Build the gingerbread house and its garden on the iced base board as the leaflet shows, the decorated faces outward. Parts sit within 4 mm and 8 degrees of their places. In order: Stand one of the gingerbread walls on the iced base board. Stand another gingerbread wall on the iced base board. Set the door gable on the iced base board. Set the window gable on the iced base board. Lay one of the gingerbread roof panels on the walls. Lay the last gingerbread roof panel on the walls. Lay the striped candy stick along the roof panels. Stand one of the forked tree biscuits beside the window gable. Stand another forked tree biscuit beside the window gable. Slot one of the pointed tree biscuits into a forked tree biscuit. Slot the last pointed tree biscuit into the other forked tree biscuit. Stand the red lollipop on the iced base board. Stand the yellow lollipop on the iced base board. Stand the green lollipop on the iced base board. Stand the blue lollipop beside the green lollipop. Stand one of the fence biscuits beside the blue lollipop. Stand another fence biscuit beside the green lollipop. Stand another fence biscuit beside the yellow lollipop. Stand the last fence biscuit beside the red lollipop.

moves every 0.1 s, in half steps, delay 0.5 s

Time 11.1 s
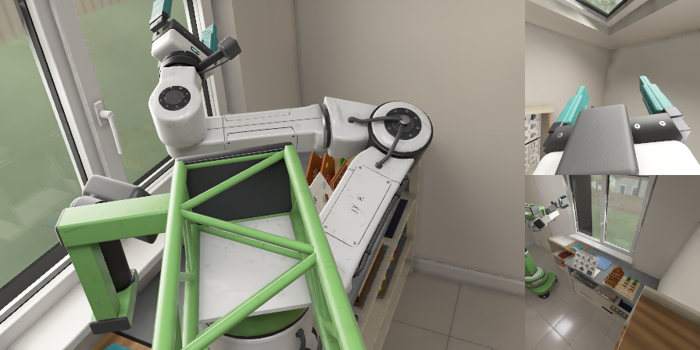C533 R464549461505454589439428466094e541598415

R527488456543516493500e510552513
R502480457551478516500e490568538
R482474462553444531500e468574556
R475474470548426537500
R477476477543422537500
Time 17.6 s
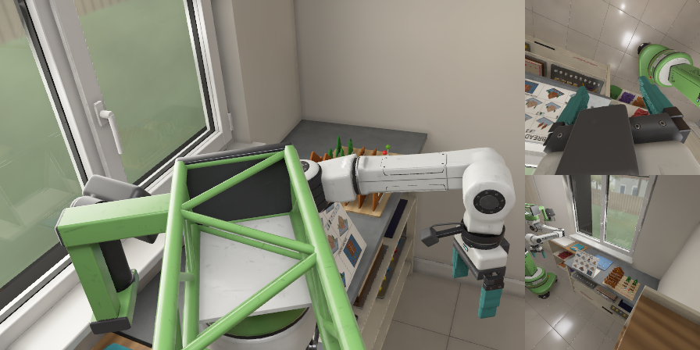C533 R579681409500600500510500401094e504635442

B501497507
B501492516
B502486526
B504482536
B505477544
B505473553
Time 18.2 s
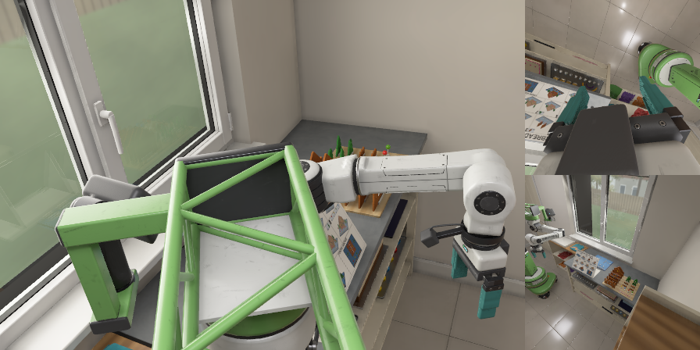C533 R579681410500600500511500401094e502635442

B506470561
B507466566
B508463571
B509462576
B509461578
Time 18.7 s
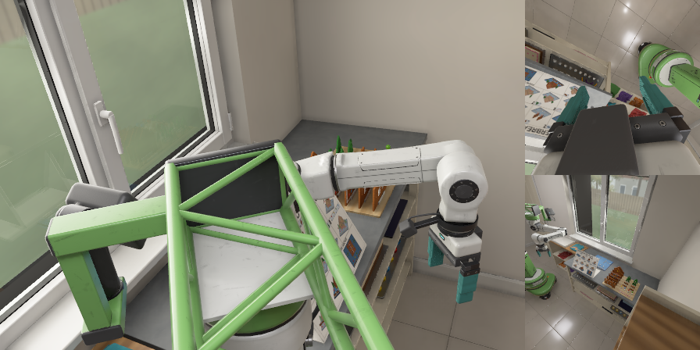C533 R570681421500600500522500402094e492635444

B509460579
B509460578
B508461576
B508463573
B508465569
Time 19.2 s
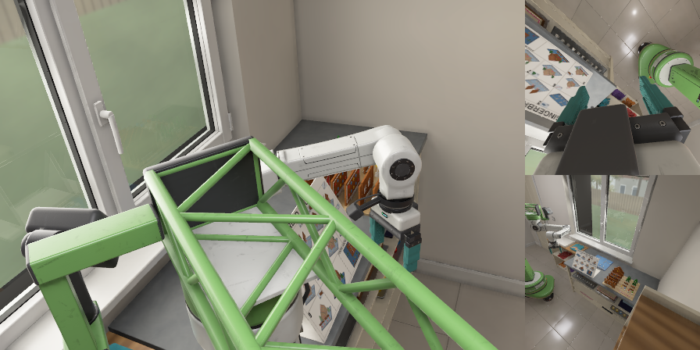C533 R543681445500600500549500413094e458635444

B507468563
B506472556
B505476548
B504480540
B502484530
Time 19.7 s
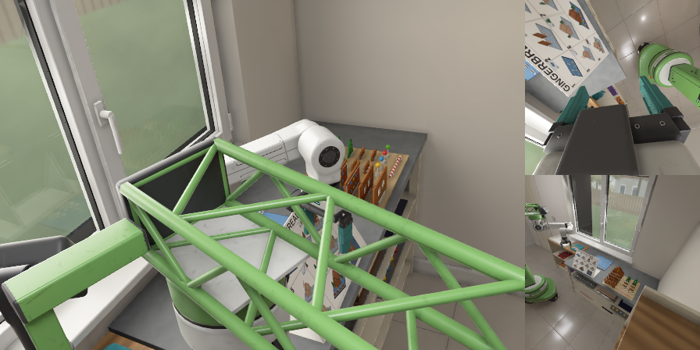C533 R510681460500600500572500431094e429635435

B501489520
B501495510
B501498503
B500496500
B499492499
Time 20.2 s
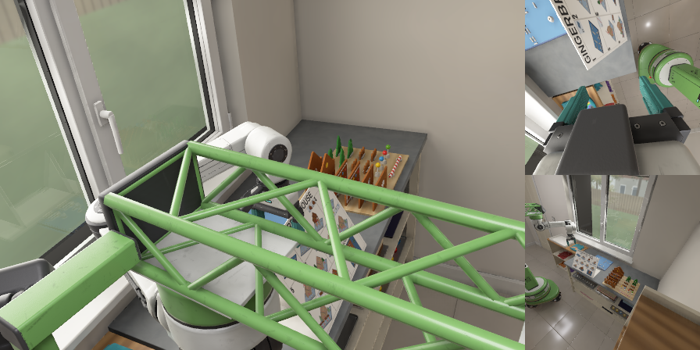C533 R488682464500600500583500445094e415635427

B499488500
B499484500
B498480500
B498476501
B498472501
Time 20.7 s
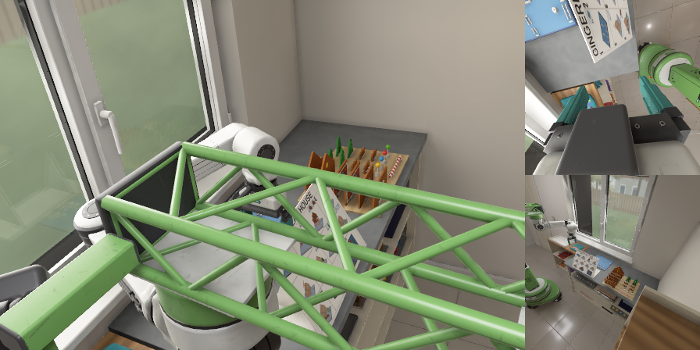C533 R484681465500600500585500448094e412635425

R500500500 B498468501
B498464502
B497461502
B497459502
B497456502
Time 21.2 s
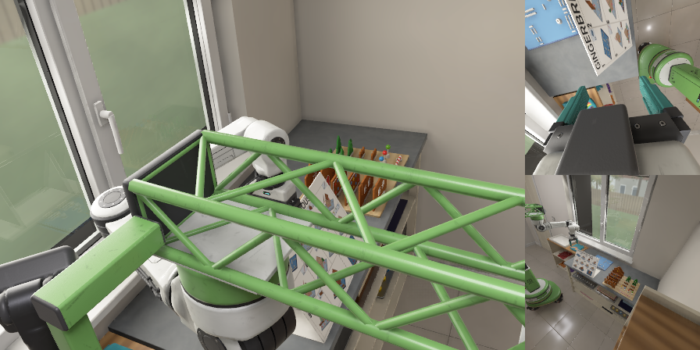C533 R489681473500600500585500448094e418635433

B497453502
B497450503
B496448503
B496447502
B497445502
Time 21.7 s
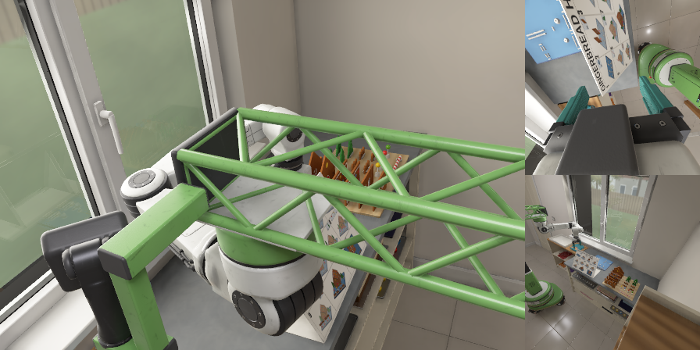C533 R500681489500600500586500449094e429635449

B496443503
B496442503
B496442503
B496441503
B496441503
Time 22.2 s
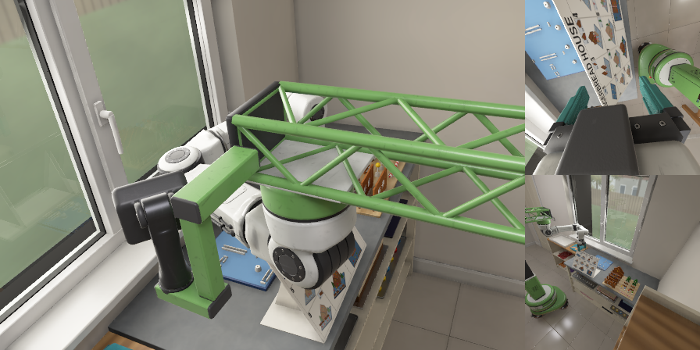C533 R515681512500600500586500449094e444635470

B496441503
B496441502
B496442502
B496442503
B496443503
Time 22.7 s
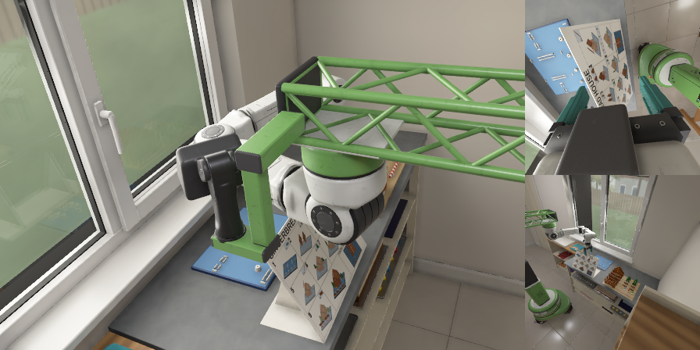C533 R531681537500600500587500450094e461635496

B496445503
B497447502
B497450502
B496452503
B497453502
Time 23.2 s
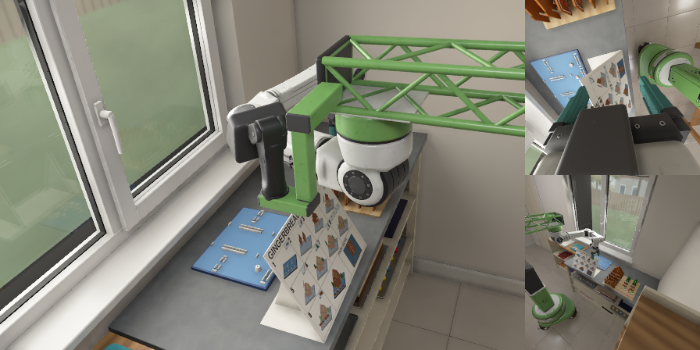C533 R548681564500600500587500451094e478635521

B497456502
B497459502
B497463502
B498466502
B498469501
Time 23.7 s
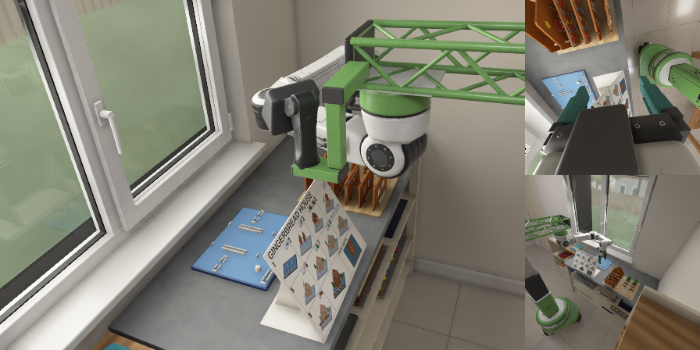C533 R562681587500600500588500452094e493635544

B498473501
B498477501
B499480501
B499484501
B499489500
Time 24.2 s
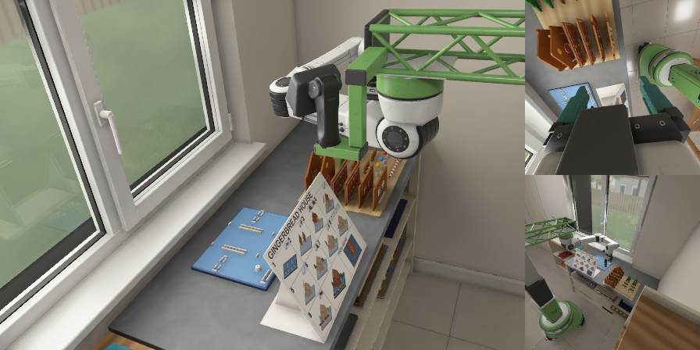C533 R573681607500600500588500453094e505635564

B500493500
hold
hold
hold
R495520487
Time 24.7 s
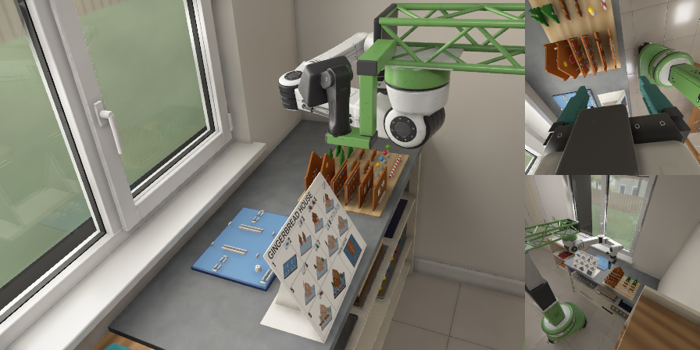C533 R579682616500600500588500453094e510635572

R490542473500498500460
R490568469500498500460
R494586475500498500460
R496598485e492552483
R498600495e499548488
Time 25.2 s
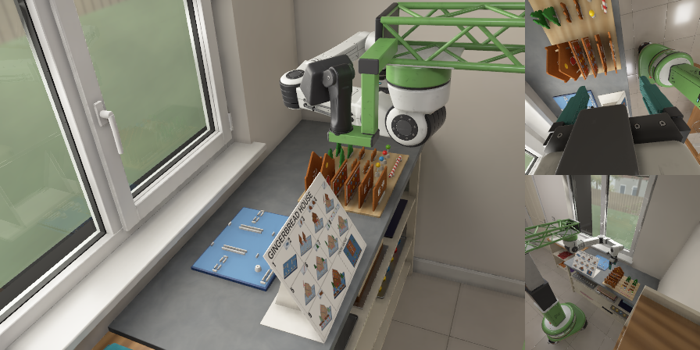C533 R580682617500600500588500453094e510636572

R501600498500500500460
R500600500500500500460
R500600500500500500460
R500598500e509548491
R500588500
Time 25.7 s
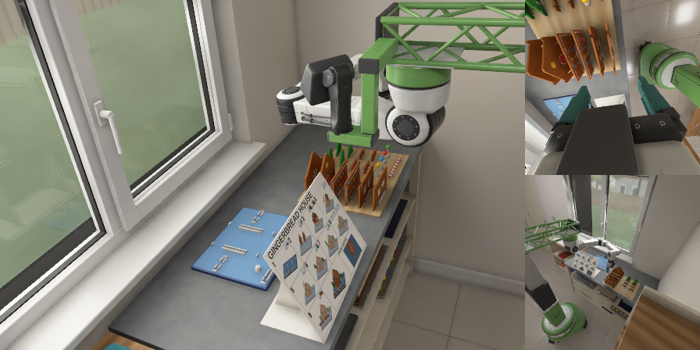C533 R578700611500600500589500455084e507646568

R500572500
R501552498
R500532500
R500514500
hold
